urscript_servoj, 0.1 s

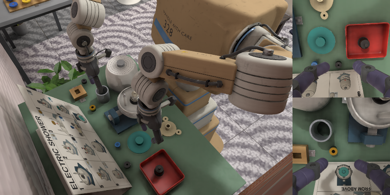R joints 119 -1 -117 82 -66 32 83, 418 -84 167, -1 0 -100, 1 100 0, 39, tips 0 -28 146, 0 27 146. L joints 126 24 -116 111 -69 25 84, 370 202 186, 0 0 -100, 0 100 0, 34, tips 0 26 146, 0 -25 146. Torso joints 462. Base. Camera 565 477 831, -33 -49 -80, -83 56 0
servoj([2.0823, -0.0095, -2.0506, 1.4277, -1.1534, 0.5508, 1.4423]) # right
rq_move(177) # right
set_thumb([0.000, -0.028, 0.146]) # right
set_index([0.000, 0.027, 0.146]) # right
servoj([2.2002, 0.4203, -2.0275, 1.9329, -1.1970, 0.4387, 1.4660]) # left
rq_move(187) # left
set_thumb([0.000, 0.026, 0.146]) # left
set_index([0.000, -0.025, 0.146]) # left
set_torso([0.462])
set_base([0.000, 0.000, 0.0000])

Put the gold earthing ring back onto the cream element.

servoj([1.9830, -0.0084, -2.1288, 1.3366, -1.1010, 0.4960, 1.3628]) # right
rq_move(176) # right
set_index([0.000, 0.028, 0.147]) # right
rq_move(186) # left
